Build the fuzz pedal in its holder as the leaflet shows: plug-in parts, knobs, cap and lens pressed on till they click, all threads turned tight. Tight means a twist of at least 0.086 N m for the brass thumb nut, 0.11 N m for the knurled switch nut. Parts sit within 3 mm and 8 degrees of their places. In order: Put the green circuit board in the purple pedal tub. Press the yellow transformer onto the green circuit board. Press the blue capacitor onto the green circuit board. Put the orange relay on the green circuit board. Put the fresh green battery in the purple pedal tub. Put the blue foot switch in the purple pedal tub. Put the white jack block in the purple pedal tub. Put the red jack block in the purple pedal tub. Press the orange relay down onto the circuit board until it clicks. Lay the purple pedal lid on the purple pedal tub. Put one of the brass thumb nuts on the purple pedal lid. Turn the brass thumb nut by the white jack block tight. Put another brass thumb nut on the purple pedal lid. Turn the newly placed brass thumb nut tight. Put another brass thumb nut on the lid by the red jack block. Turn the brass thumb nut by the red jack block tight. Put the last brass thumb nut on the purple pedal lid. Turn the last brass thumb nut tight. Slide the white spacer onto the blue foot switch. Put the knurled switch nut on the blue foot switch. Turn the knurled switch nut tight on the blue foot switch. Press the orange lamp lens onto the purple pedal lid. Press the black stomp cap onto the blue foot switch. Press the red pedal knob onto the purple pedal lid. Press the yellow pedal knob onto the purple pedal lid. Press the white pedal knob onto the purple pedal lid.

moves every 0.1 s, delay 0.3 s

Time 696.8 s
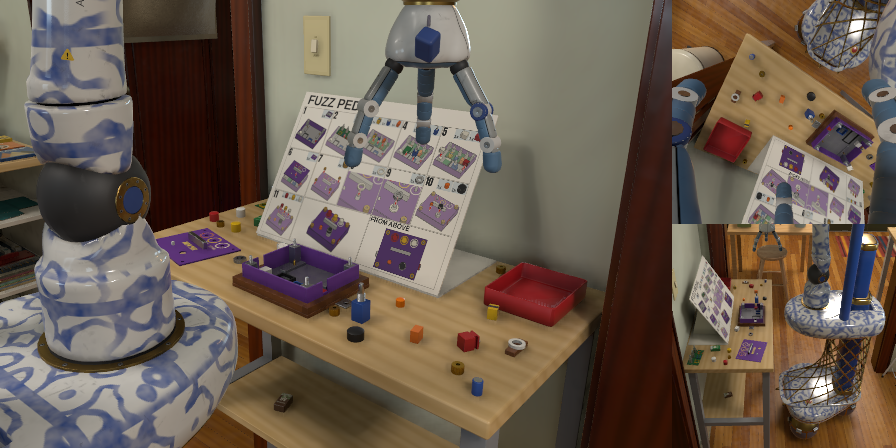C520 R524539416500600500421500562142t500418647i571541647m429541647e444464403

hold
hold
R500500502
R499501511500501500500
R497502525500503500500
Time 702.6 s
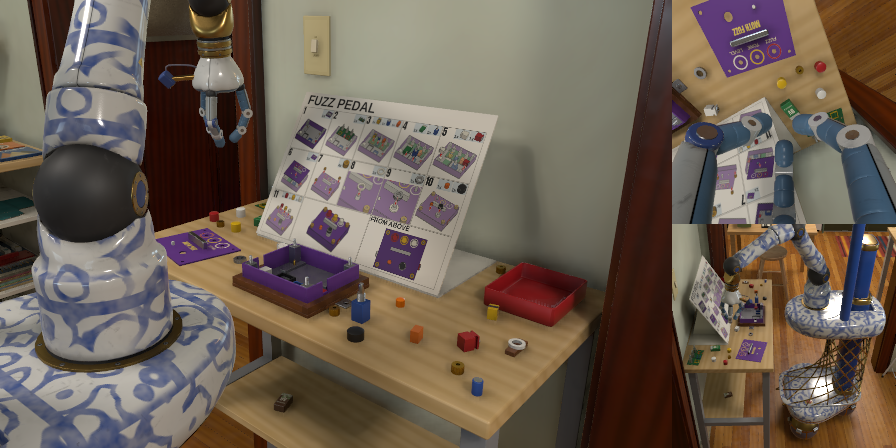C520 R447561537501599511520489597020t500479646i514508646m486508646e439478452

R508508521503508501500t500499500i502501501m498501501
R507509521503508501500t500499501i506504502m494504502
R507509520503509500500t500501501i503502501m497502501
R508510520503509500500
R508510520503508501500
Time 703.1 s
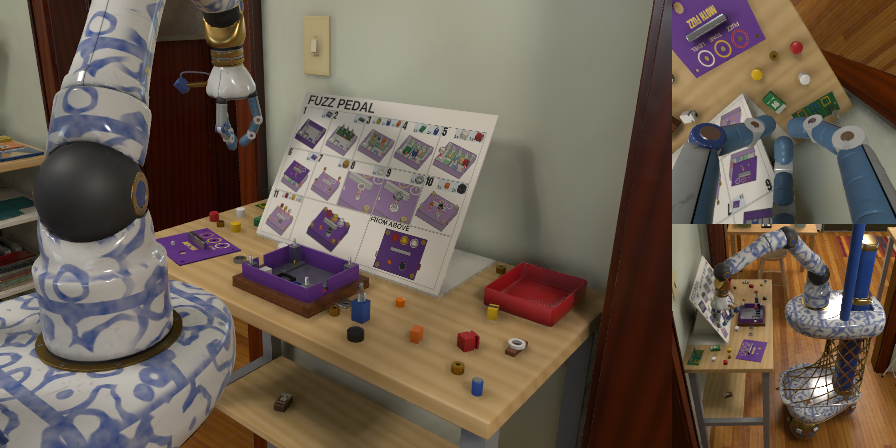C520 R451566550502599514537486592014t500482646i512507645m488506645e440487463

R509510520503508501500
R509510520503508501500
R508511520503508501500
R509512519502508501500
R509512518502508502500
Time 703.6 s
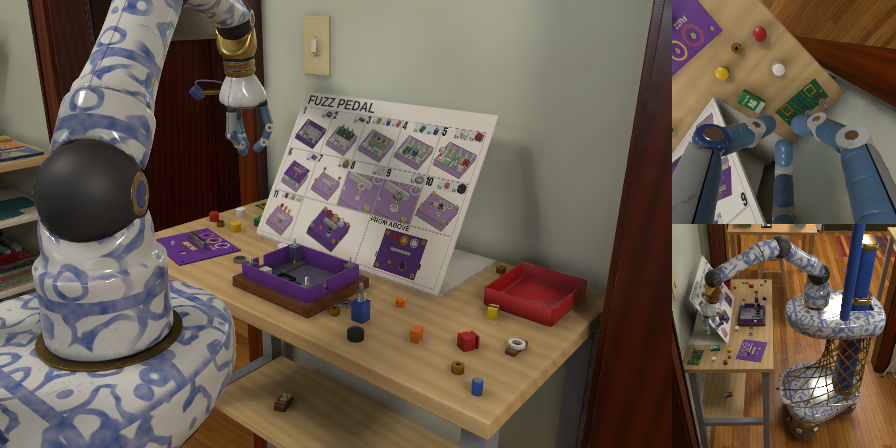C520 R455571560503598517550484585017t500483647i514508646m486508646e441494470

R509513517503508502500
R510514516503508501500
R510515516503508501500
R510515514503507501500
R510514511502506501500
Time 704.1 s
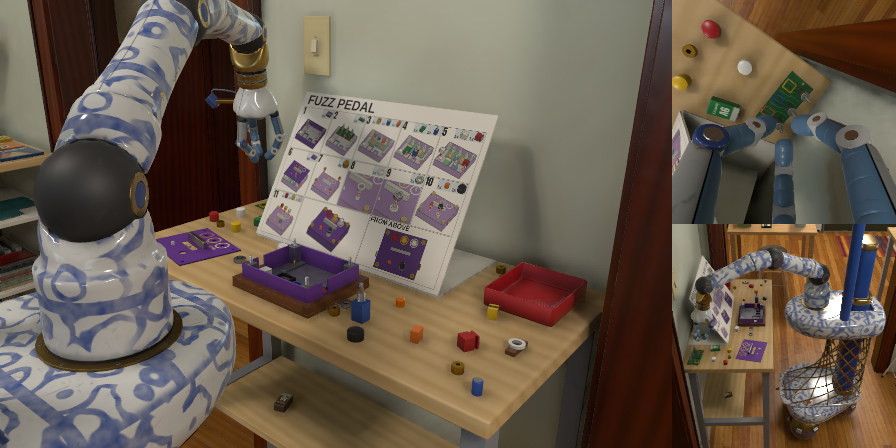C520 R460578571503598520563483575017t500483647i514508646m486508646e444507478

R509513507502504501500
R508513505501503500500
R507511503501503500500
R506509501
R505507499501501500500
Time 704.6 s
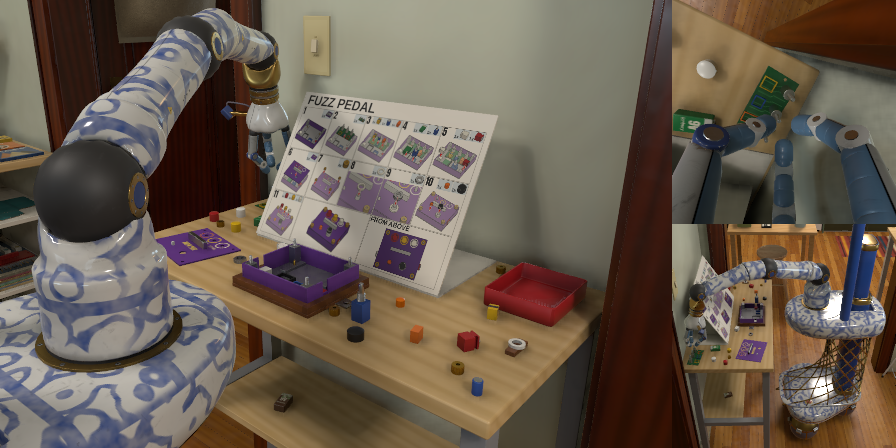C520 R466586577503597523573482566017t500483647i514508646m486508646e447519484

R504506499
R503506499
R502505498
R501502498
hold
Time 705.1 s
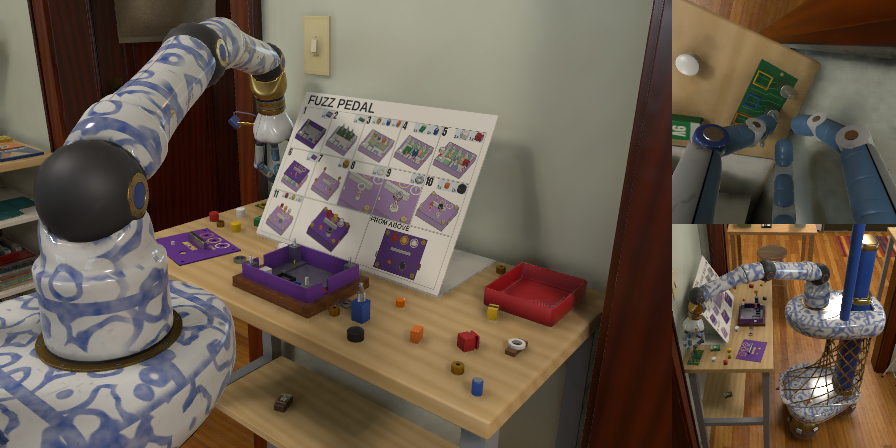C520 R469591578504597524575481564017t500483647i514508646m486508646e448520484

hold
R501501500500500501500
R502503499
R502508499
R500511499
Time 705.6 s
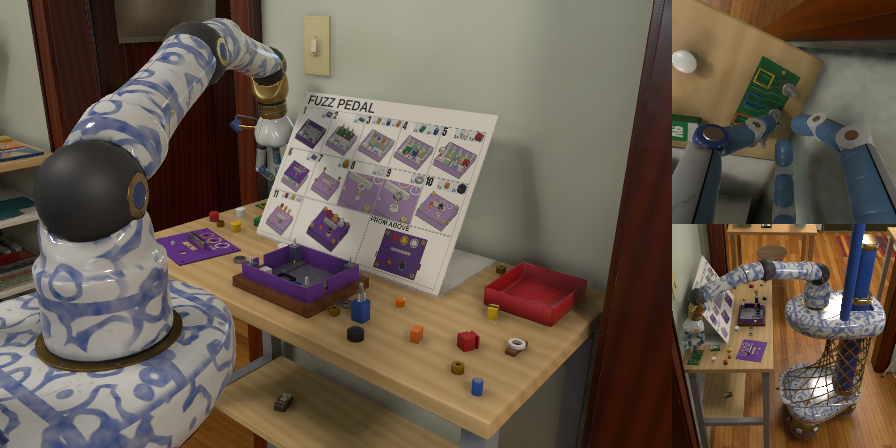C520 R469592577504597524575481564017t500483647i514508646m486508646e449519483

R500512499
R500511500
R500509500
R500507500
R500504500
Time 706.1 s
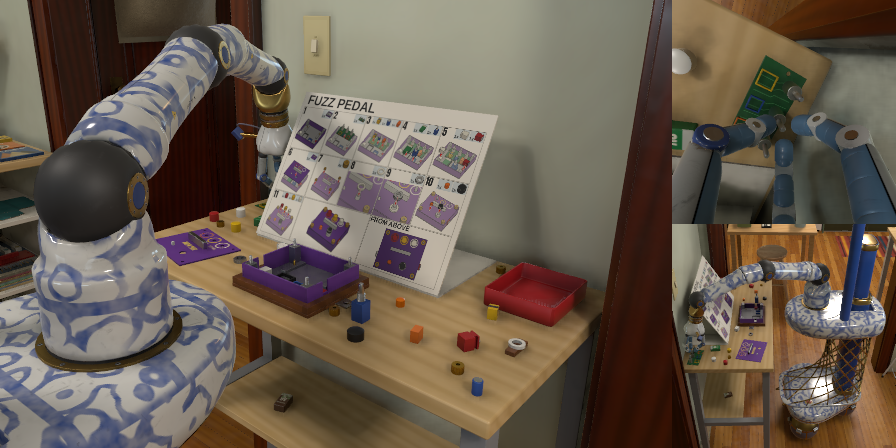C520 R470598577503597524575482564017t500483647i514508646m486508646e449521484

hold
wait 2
Rt500505500i496498500m504498500
hold
Rt500505500i496498500m504498500
Rt500505500i496498500m504498500
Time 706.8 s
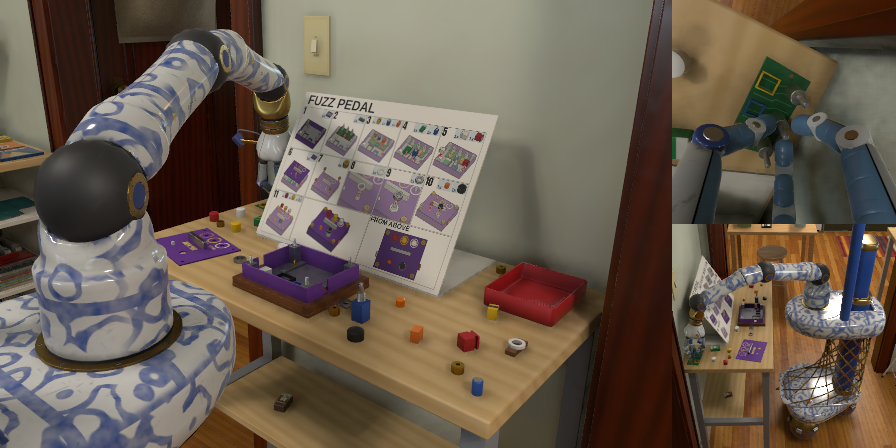C520 R470600577503597524575482564017t500483647i514508646m486508646e449522484

Rt500505500i496498500m504498500
Rt500505500i496497500m504497500
Rt500501499i499499499m501499499
Rt500506496i492495495m508495495
Rt500511493i486492490m514492490
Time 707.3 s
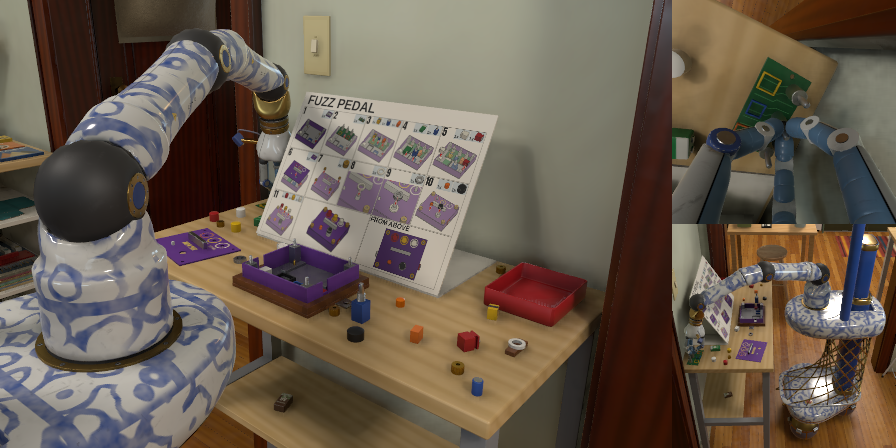C520 R470600577503597524575482564004t500491647i509505647m491505647e449522484

Rt500514492i483490488m517490488
hold
hold
R500496500t500512493i483491489
R500491500
R500486500
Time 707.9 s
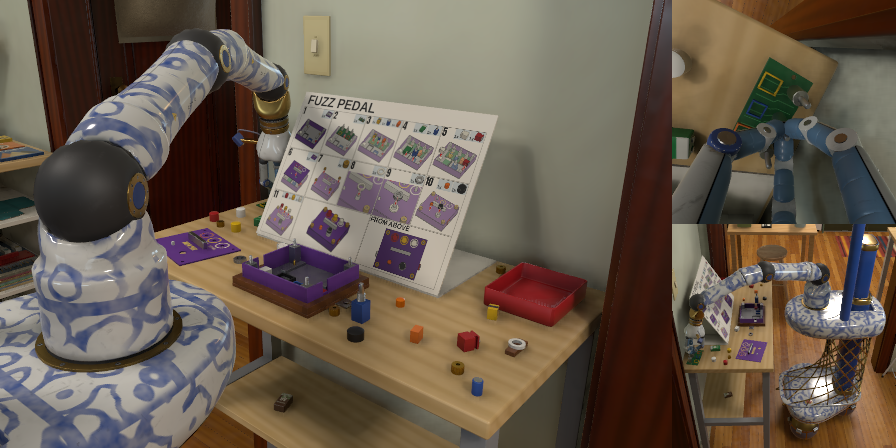C520 R470600577503597524575482564000t500493646i508504646m493504646e449522484

R500483500
R500483500
R500486499
R500491499
hold
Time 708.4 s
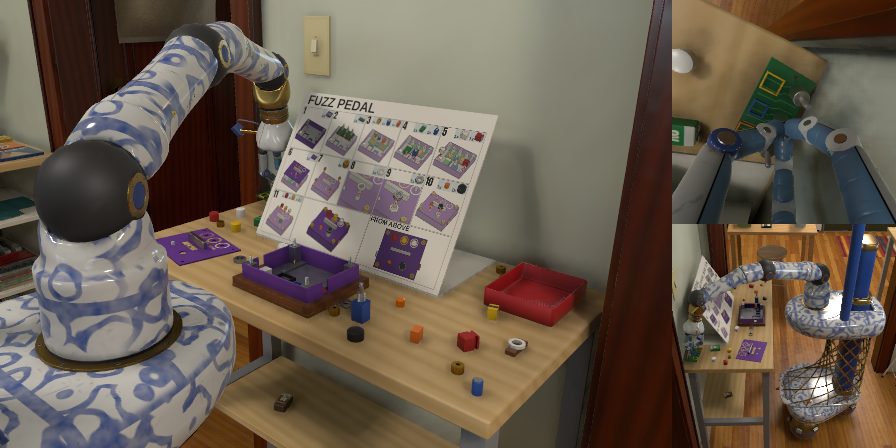C520 R470593577503597524575482564000t500493646i508504646m492504646e449519483

hold
hold
R491497497
R480493493
R468487483
R463484472
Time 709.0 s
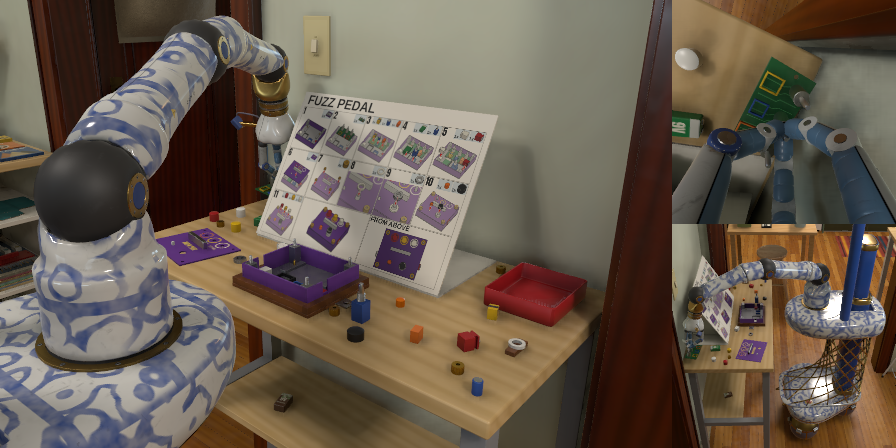C520 R469591577503597524575482564000t500493646i507504646m492504646e448517483

R465483458499499500500i483492489m517492489e474449469
R472485446498498500500
R483487438497498501500
R493489435497498501500
R501492435497498500500
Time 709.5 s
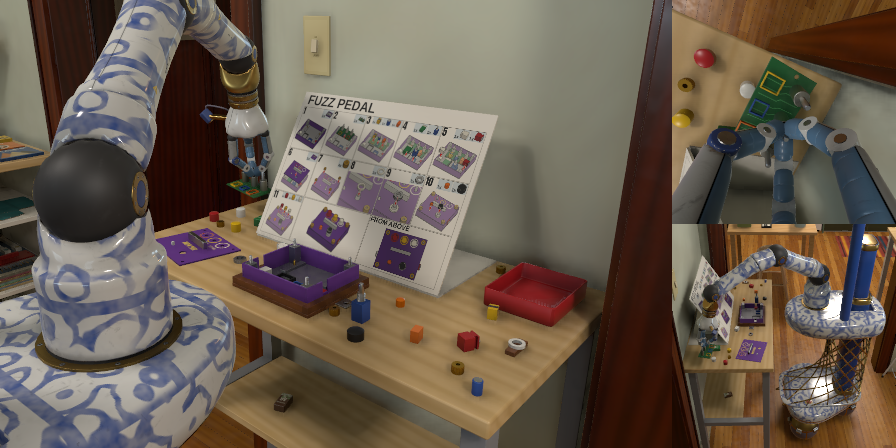C520 R454585565503597524574481564000t500493646i507504646m492504646e438498473

R506494435497498500500
R512496435497498501500
R518498435496498501500
R522499437496498500500
R526501439497498500500
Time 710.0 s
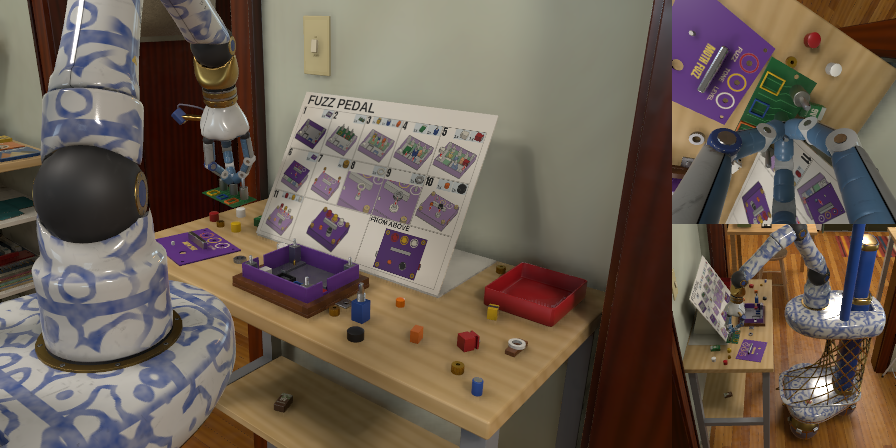C520 R451579527502597522571483568000t500493646i507504646m493504646e437473443

R530503441497498501500
R535504444497498501500
R542507451497498500500
R547511459497498500500
R549514477497498500500
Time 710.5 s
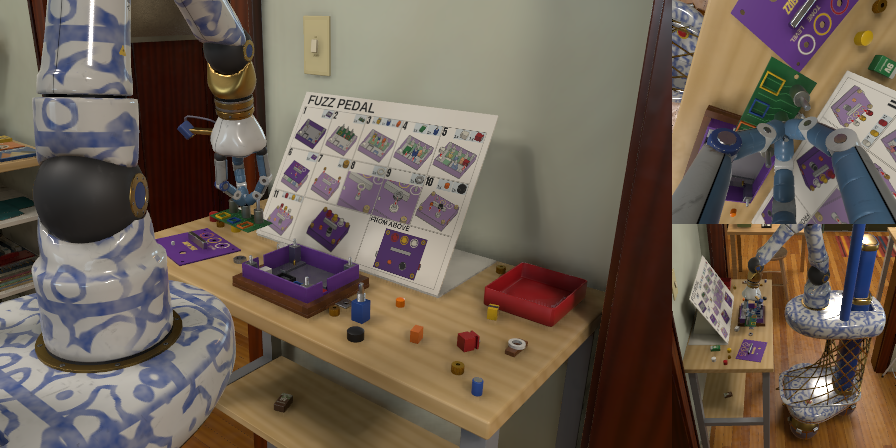C520 R464580494501598519568486572000t500493646i507504646m493504646e441466422

R547514494
R536512506
R523509510499500499500
R511504508
hold
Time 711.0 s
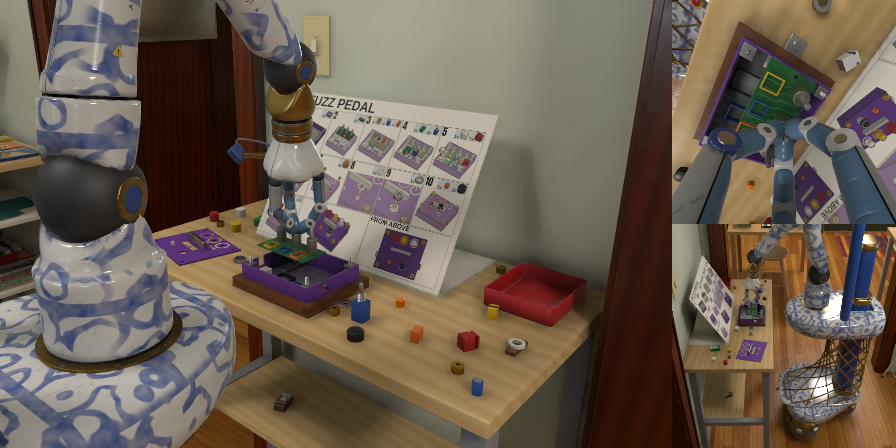C520 R486585480499599516566488574000t500493646i507504646m493504646e447467425

hold
hold
R500501499
R500503499499501499500
R500507499
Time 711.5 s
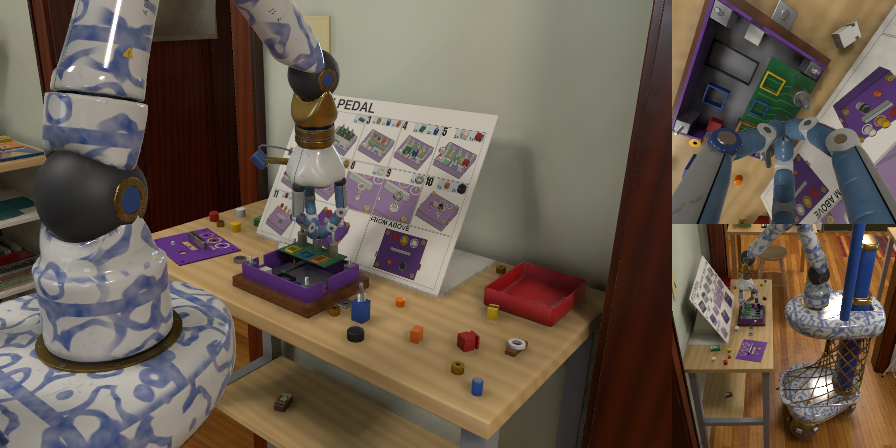C520 R492588483500599515566488574000t500493646i507504646m493504646e450470431

R499510499
R500510499
R500508500i482493488
R500506500
R500505500
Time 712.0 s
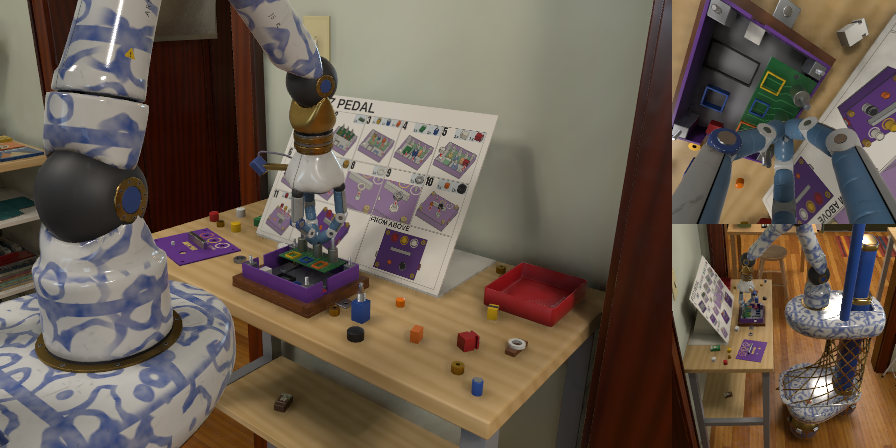C520 R492591483501599514567489574000t500493646i507504646m493504646e452471434

hold
hold
hold
R500500500499499499500
R500502501499498499500
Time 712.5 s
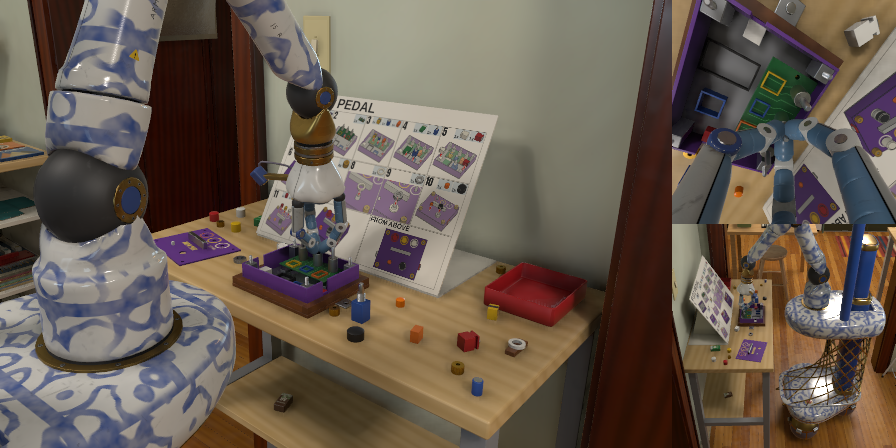C520 R492594483501599514567489574000t500493646i507505646m492504646e452471435

R500503501
R500504500
R500505500
R500504500
hold
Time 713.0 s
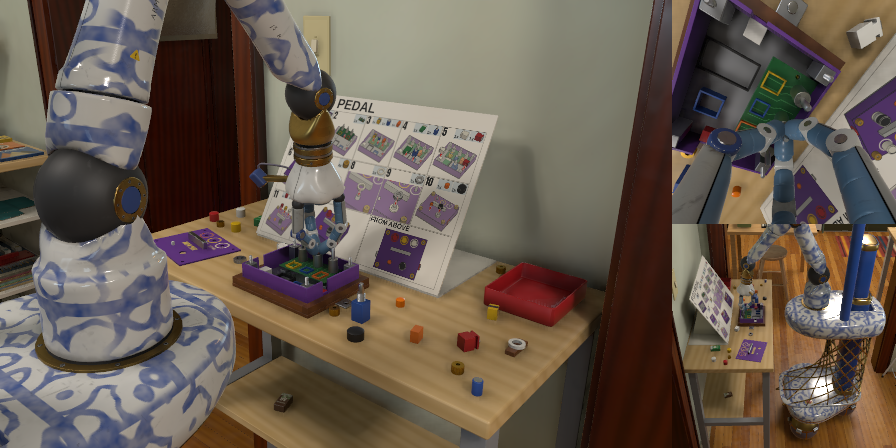C520 R492595483502599513565489575000t500493646i507505646m492504646e453472436

hold
Rt500506497i491496495m509496495
Rt500499500i500499500m501500500
Ri501500500m499500500
Rt500498500i501501500m499500500
Ri501501499m498501499
Rt500497500i502501500
Rt500494500i505503500m495503500
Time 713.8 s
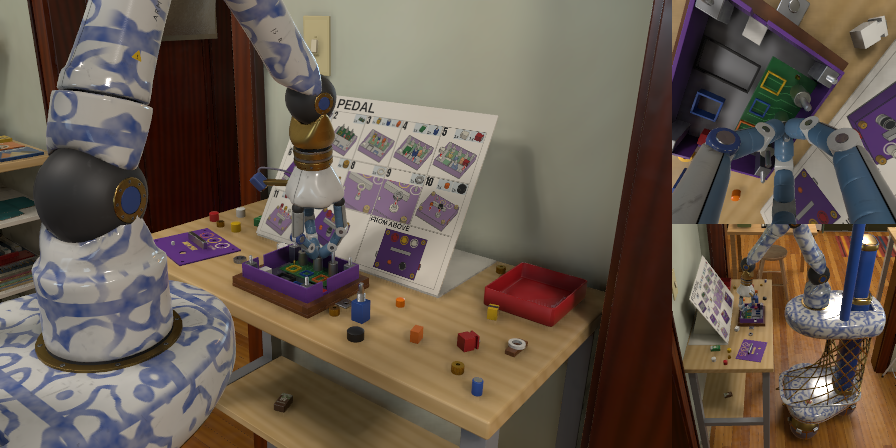C520 R492596483502599514565489575004t500491646i509505646m491505646e453472437

R500500500t500494501
hold
Ri502501501
Rt500499500
Rt500499500
hold
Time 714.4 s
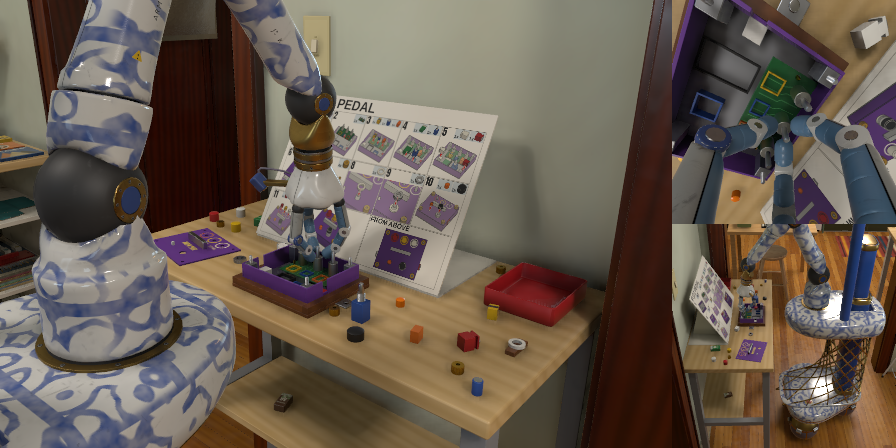C520 R492596483502599513565489575017t500484647i514508646m486508646e453472437

hold
R501492499500501500500t500497500i502501500m498501501
R505483497500504500500
R518479490500516502500
R532480484500529503500m499501500
R544484478500538504500
R551489474501544504500e511504507
R554494472501547504500
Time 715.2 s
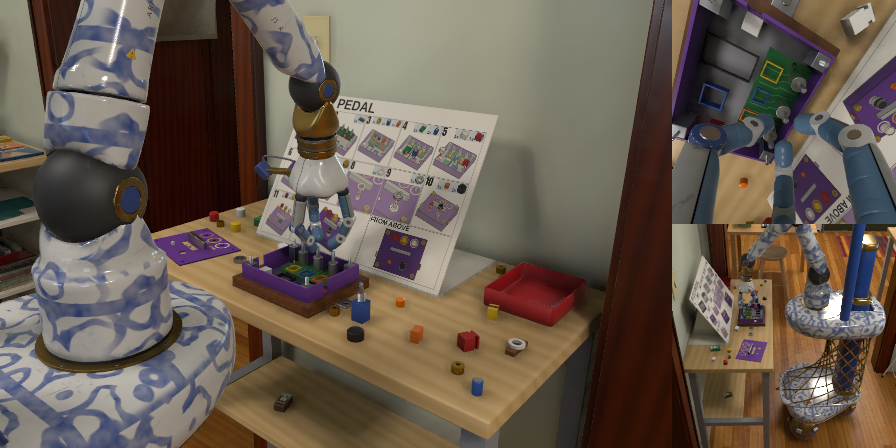C520 R498589480502599513577490563022t500481647i517510647m484509647e452471433

R553498472501547503500
R553501472502547503500
R553504472502547503500
R554508472502547503500
R552511473503546502500
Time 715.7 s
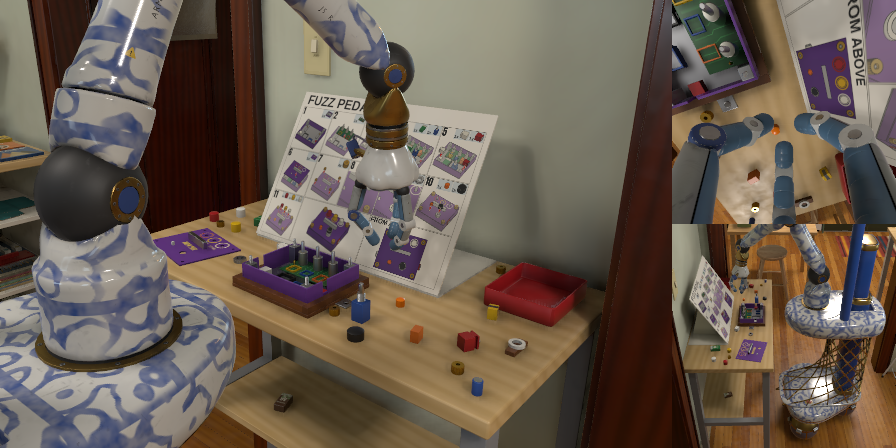C520 R523585468505599512600496493023t500481647i517510647m483510647e459474437

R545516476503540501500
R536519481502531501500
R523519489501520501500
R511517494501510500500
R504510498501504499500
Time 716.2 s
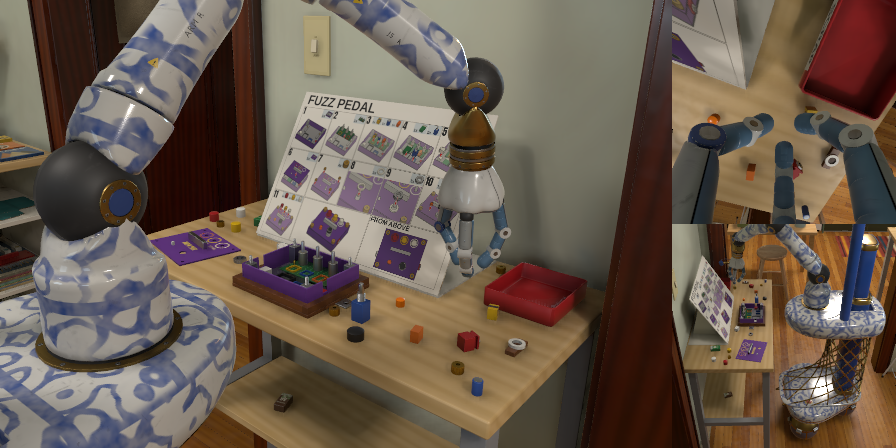C520 R551590453508599511560504420023t500481647i517510647m483510647e476486445

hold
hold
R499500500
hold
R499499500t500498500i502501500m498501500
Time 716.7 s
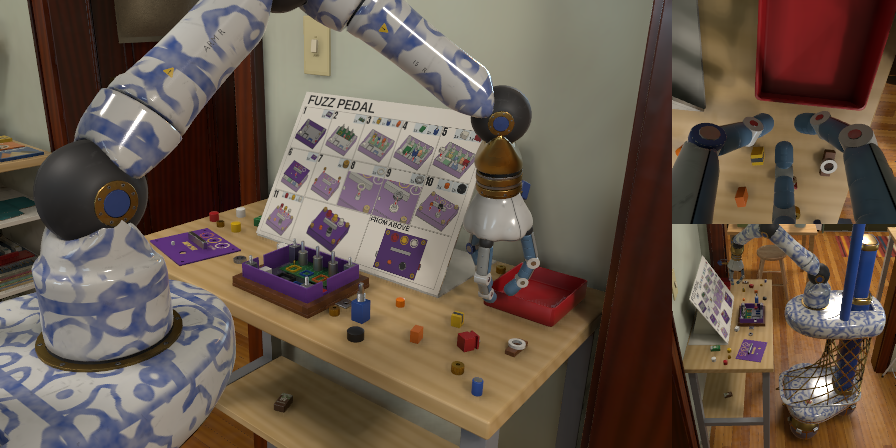C520 R558597450509599511543506410023t500481647i517510647m483510647e483492447

R497495499
R492491497500501500500t500498500m498501500
R482491493500503500500
R474493490500504500500
R472499489500504501500
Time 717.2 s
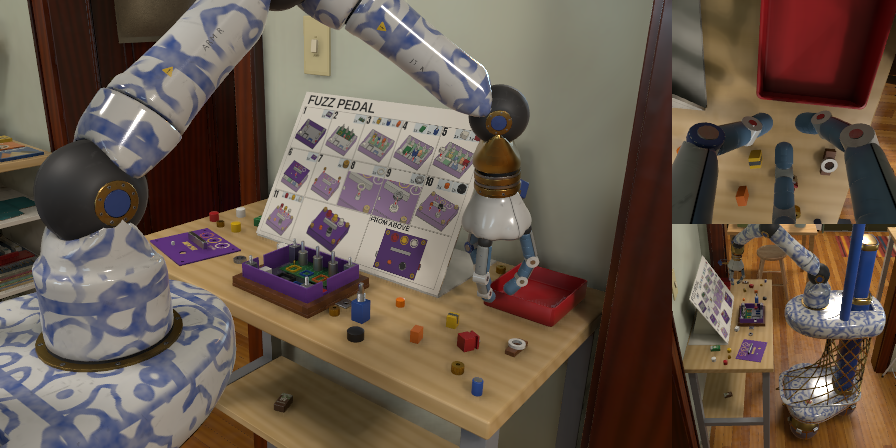C520 R557596450509599511543506410026t500479647i518511647m482511647e481490446

R474504490500503501500
R481508492500502501500
R488509495
R495506498
hold
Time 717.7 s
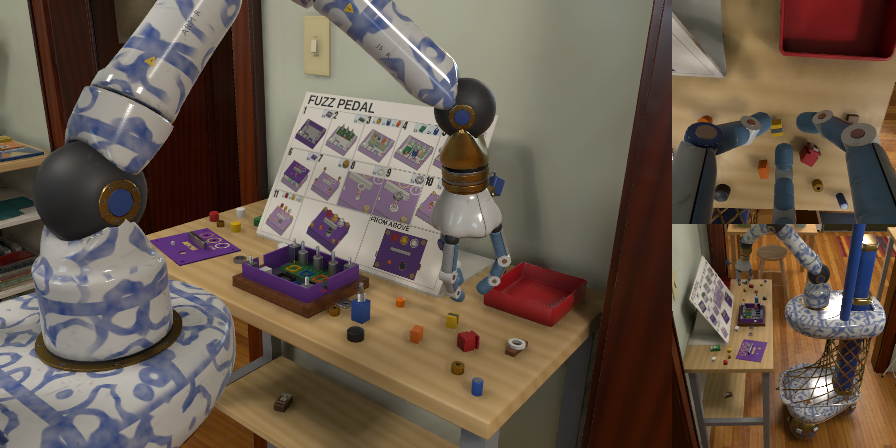C520 R545595445510599511537507407028t500478647i519511647m481511647e474483443

R500500500500501500500
hold
hold
R500502501500502500500
R500504501500504500500
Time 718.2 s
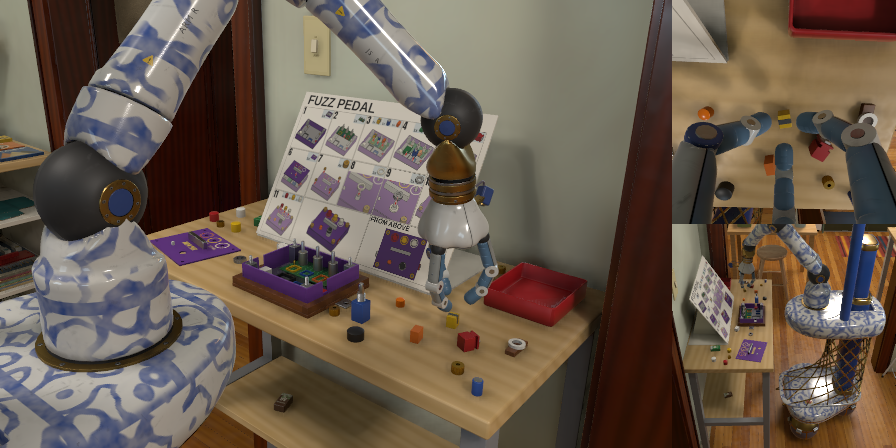C520 R542597443509599511536507407028t500478647i519511647m481511647e473482443

R500507500
R500510499e504506506
R500512500e505507506
R500511501
R500509500
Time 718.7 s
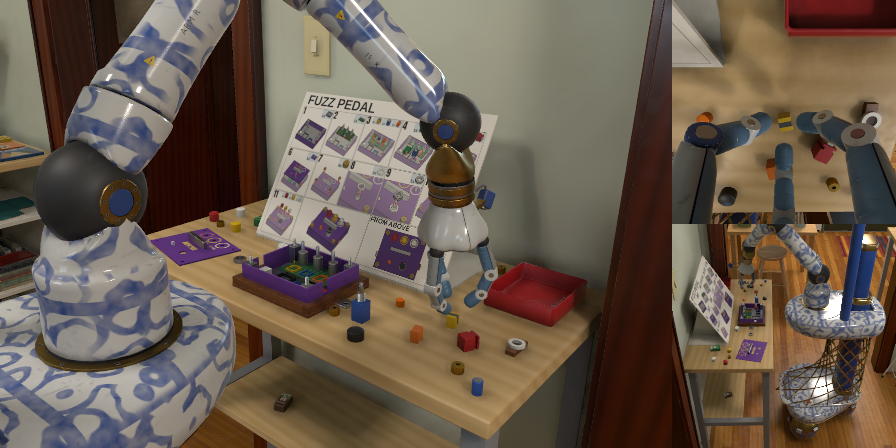C520 R542600444510599510532507406028t500478647i519511647m481511647e475484444

R499507500
R500504500
hold
hold
hold
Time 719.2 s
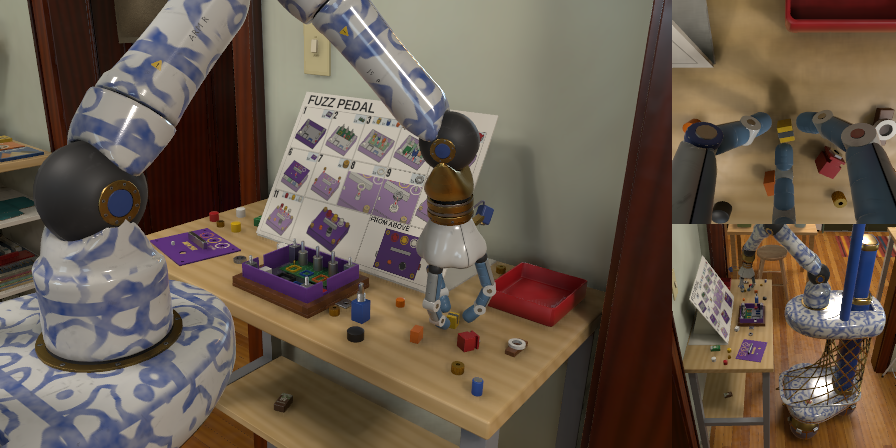C520 R542605444510599510532507406028t500478647i519511647m481511647e477486445

Rt500505500i495497500m505497500
hold
Rt500505500i495497500m505497500
Rt500505500i495497500m505497500
Rt500505500i495497500m505497500
Rt500502499i496498498m503498498
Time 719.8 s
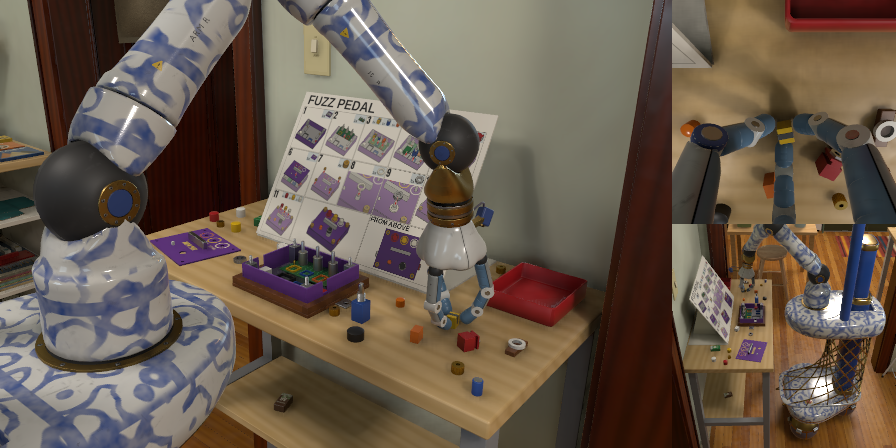C520 R542605444510599510532507406018t500483647i514508647m485508647e477486445

Rt500506496i491495494m508495494
Rt500510494i487492491m513492491
Rt500511494i486492491m514492492
Ri487492492m513493493
Rm513494493
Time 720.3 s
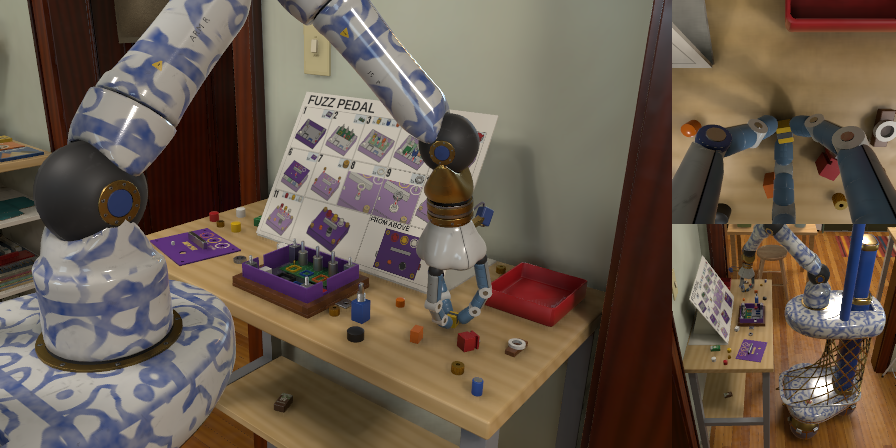C520 R542605444510599510532507406013t500485646i512507647m487507646e477486445

Ri488491493
hold
R499495500
R499487500
R492479505500501500500
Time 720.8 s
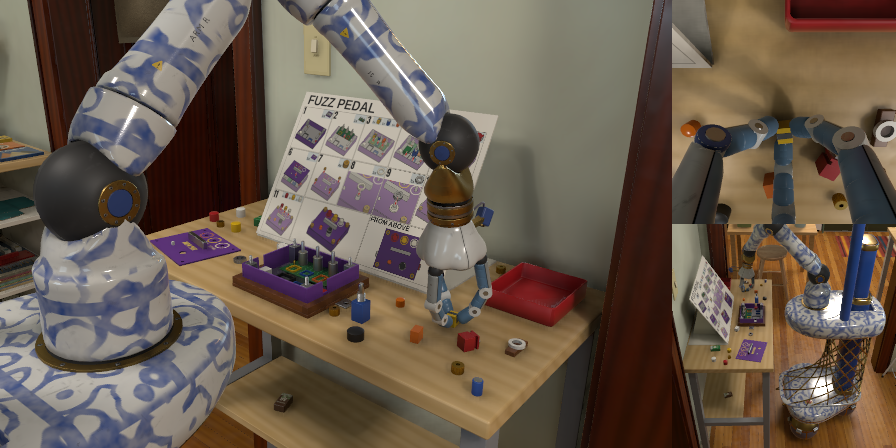C520 R542605444510599510532507406012t500485646i512508646m487506646e477486445

R481473513
R468472522500502501500
R458477529500503501500
R452484533499503501500
R449489535499503501500
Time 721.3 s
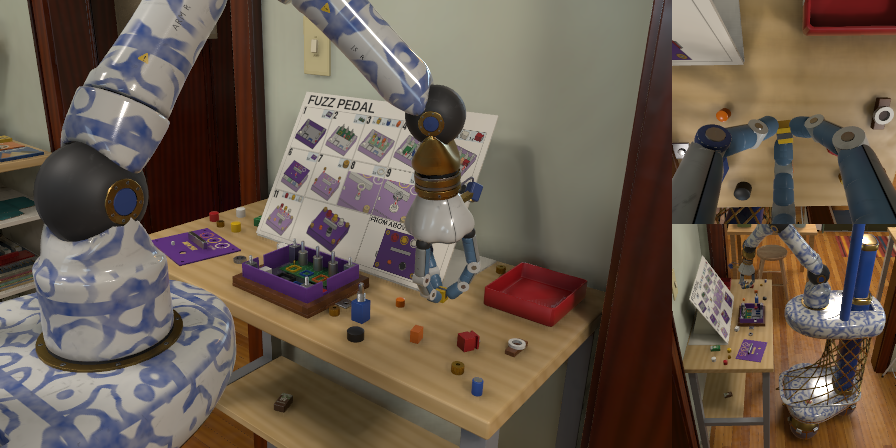C520 R536595448510599511531507405012t500485646i512508646m488507646e469481444

R449494535500503501500i488490492
R448498535500502501500
R449502535500502501500
R449506535500503501500
R453511532500503501500
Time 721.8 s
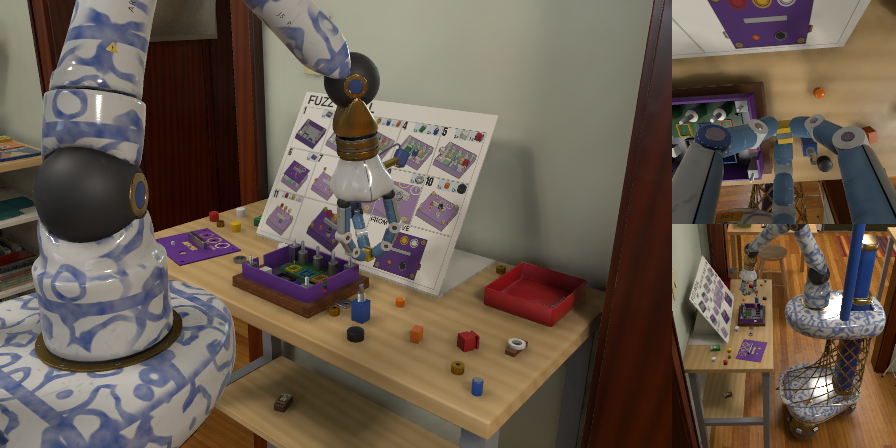C520 R509588465510599510526507404012t500485646i512507646m488507646e447472440

R461515527500502501500e479507514
R473517519501501501500
R486518509i488490492m513495493
R496514502
hold
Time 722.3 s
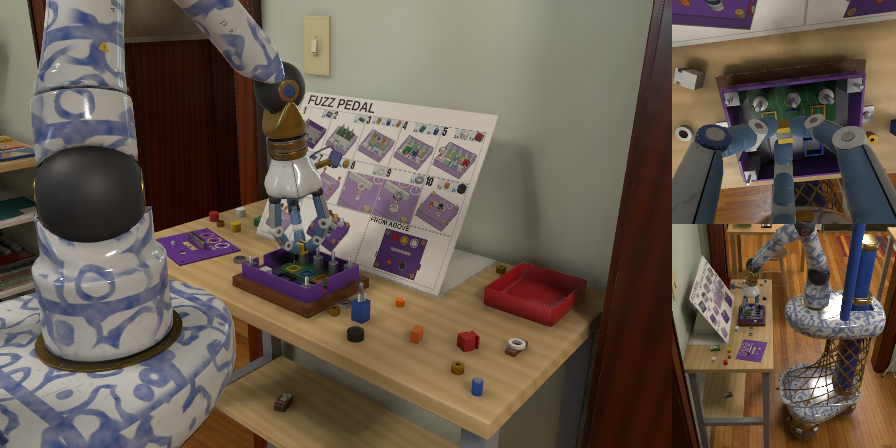C520 R485593482511599509521506403012t500485646i512507646m488507646e432473443

hold
R500499500
hold
hold
R500504500500503499500
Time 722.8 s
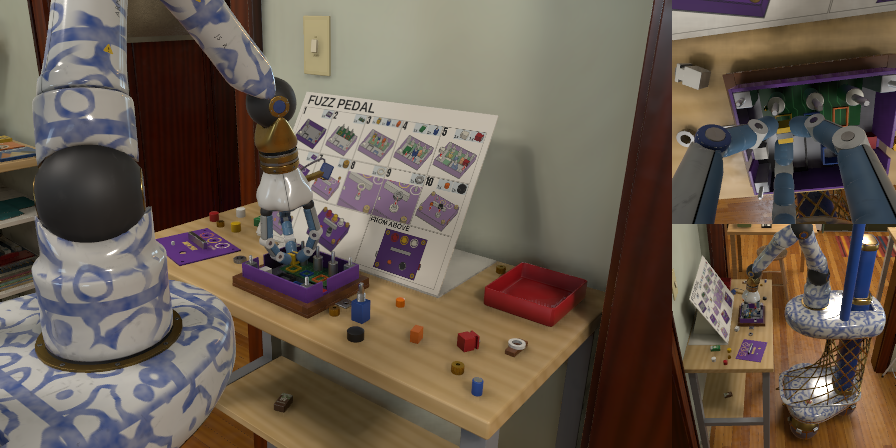C520 R483598483510599509521507403012t500485646i512507646m488507646e432475446

R500507500500505499500
R499507500
R500505500
hold
R500501500
hold
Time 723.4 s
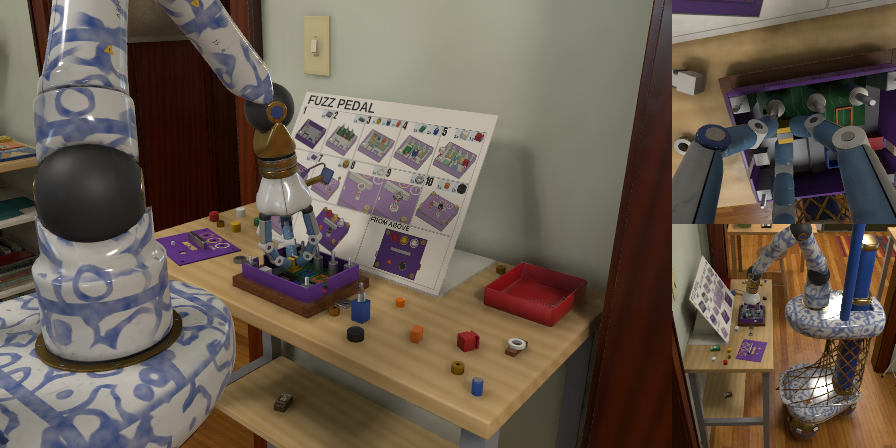C520 R482601483511599509517507402012t500485646i512507646m488507646e431476449

hold
Rt500517491i481485486m520490488
Rt500524486i473481477m528486480
R500503500i472481477m528485480
R500504501t500524485
R500505501i472481477m526486481
